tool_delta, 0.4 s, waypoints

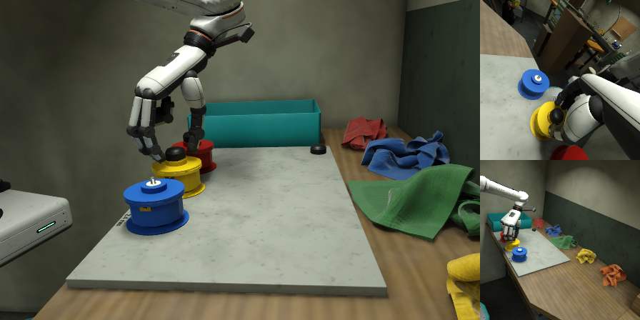R -137 192 703, 0 100 1, -86 0 -51, 50, tips 21 31 177, 34 102 178, 9 102 178, -14 57 91, -30 55 82. Base. Camera 1095, -2 30 95, 100 5 0

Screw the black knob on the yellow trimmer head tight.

R501500499499501396501t500500500i501500500m500500500r500500502l500500501 B500500500
